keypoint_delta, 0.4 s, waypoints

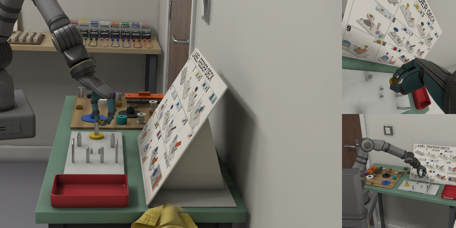R -149 438 1352, 0 100 1, 83 1 -56, 14, tips 13 24 105, 20 51 106, 5 50 106. Base. Camera 541, 1 29 96, 100 -5 0

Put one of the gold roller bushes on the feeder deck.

R472518432512500494488500506t502511497i499494498m500495498 B500500500
